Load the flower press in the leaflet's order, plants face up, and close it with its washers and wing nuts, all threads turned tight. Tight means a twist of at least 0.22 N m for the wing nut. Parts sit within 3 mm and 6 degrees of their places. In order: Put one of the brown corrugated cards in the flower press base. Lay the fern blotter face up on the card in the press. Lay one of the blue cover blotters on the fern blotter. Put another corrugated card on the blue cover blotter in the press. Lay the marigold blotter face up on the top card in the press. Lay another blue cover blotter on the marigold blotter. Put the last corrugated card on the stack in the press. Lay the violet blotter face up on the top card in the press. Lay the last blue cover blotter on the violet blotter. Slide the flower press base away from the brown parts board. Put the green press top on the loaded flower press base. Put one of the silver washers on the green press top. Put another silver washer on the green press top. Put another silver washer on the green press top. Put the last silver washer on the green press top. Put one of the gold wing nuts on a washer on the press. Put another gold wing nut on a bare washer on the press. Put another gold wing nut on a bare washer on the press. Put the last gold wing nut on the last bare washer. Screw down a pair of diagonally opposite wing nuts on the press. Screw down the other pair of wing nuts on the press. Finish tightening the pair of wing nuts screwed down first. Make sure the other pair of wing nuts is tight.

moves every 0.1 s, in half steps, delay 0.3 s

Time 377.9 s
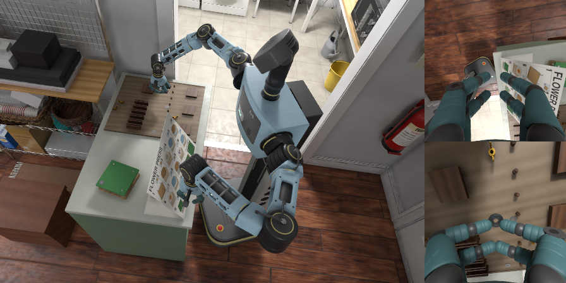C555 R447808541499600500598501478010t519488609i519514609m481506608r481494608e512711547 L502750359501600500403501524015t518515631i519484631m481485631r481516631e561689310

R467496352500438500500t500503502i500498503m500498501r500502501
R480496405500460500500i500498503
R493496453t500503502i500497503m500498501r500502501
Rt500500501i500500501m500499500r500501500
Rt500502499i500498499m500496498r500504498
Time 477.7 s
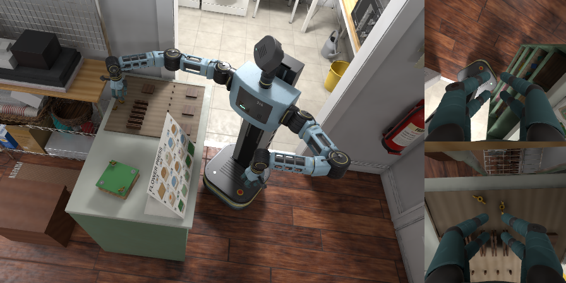C555 R394810532501600499512500599020t519482631i519518631m481518631r481482631e468755552 L573803402500600500407501464015t518515631i519484631m481485631r481516631e649742397

hold
hold
hold
hold
hold
R502518500500498502500
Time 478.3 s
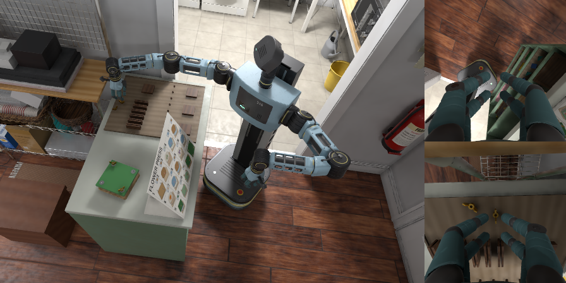C555 R392814536500600500511500599020t519482631i519518631m481518631r481482631e467757549 L573803402501600500407501464015t518515631i519484631m481485631r481516631e649742397

R502536502500496502500
R502552502
R502556502
R502548500
R502534500
hold
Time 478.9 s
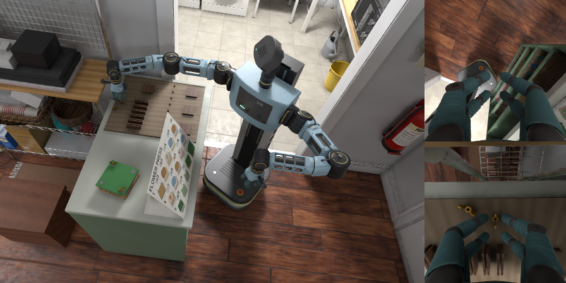C555 R392820536500600500510500600020t519482631i519518631m481518631r481482631e467758549 L573803402501600500407501464015t518515631i519484631m481485631r481516631e649742397

Rt500504500i500495500m500496500r500504500
hold
R504500500t500504500i500494499m500496500r500504500
Rt500505500i500494499m500496500r500504500
Ri500495500m500496500r500504500
